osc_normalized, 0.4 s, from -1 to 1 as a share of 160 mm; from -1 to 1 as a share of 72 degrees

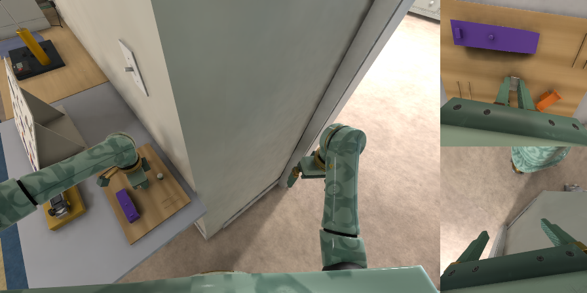R 382 -296 90, 0 0 -100, 0 100 0, 110. L 439 248 25, 0 0 -100, 87 49 0, 17. Base. Camera 121 -4 660, 59 -3 -81, -5 -100 0

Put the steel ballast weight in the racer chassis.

[0.000, 0.000, 0.000, 0.000, 0.000, 0.000, -1.00, -0.003, 0.005, 0.191, 0.000, 0.000, -0.006, 0.85, 0.000, 0.000, 0.000]
